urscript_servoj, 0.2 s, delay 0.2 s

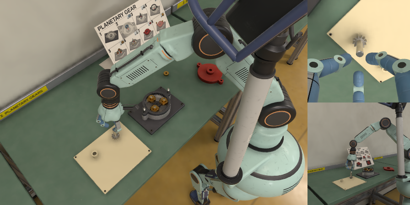R joints -56 33 92 -8 46 -61, 303 468 112, 5 8 -100, -53 85 4, 27, tips 0 -21 146, 19 10 147, -19 10 146. Torso joints 280. Base. Camera -216 600 969, 49 -31 -81, -54 -84 -1
servoj([-0.9774, 0.5716, 1.6069, -0.1427, 0.8014, -1.0657])
rq_move(207)
set_thumb([0.000, -0.021, 0.146])
set_index([0.019, 0.010, 0.147])
set_middle([-0.019, 0.010, 0.146])
set_torso([0.280])
set_base([0.000, 0.000, 0.0000])

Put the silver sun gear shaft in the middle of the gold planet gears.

servoj([-0.9830, 0.6310, 1.5100, -0.1386, 0.9252, -1.0697])
rq_move(208)
set_index([0.019, 0.010, 0.146])
set_middle([-0.018, 0.010, 0.146])
set_base([0.000, 0.000, 0.0001])
